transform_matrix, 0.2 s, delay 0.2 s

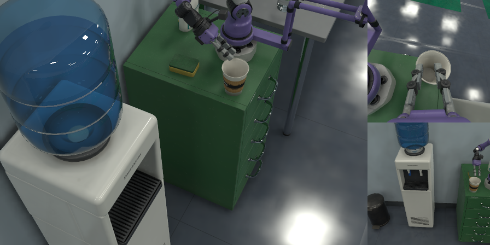R 166 43 243, -2 80 -60, 97 16 18, 22. Camera 1262 459 1432, -52 -29 -80, -45 89 -2
matrix: -0.240 0.971 -0.016 0.166 0.579 0.156 0.800 0.043 0.779 0.183 -0.600 0.243; gripper: 0.022

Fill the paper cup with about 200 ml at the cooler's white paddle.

matrix: -0.233 0.962 -0.139 0.142 0.474 0.237 0.848 0.050 0.849 0.132 -0.511 0.243
